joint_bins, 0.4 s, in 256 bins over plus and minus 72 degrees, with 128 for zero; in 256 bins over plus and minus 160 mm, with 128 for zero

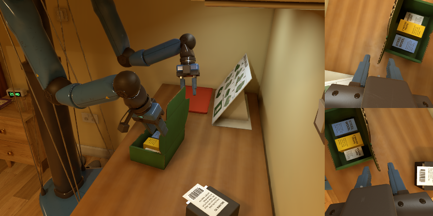R joints 6 18 95 28 -102 -82, 577 -168 211, 20 44 -87, 98 -14 16, 38. L joints 5 15 100 27 -101 -76, 567 156 213, 23 -43 -87, -97 -21 -16, 38. Torso joints 753. Base. Camera 900 -816 679, -38 80 -47, 90 43 0

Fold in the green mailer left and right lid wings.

126 129 122 126 131 120 104 126 128 122 127 132 121 104 128 128 128 128
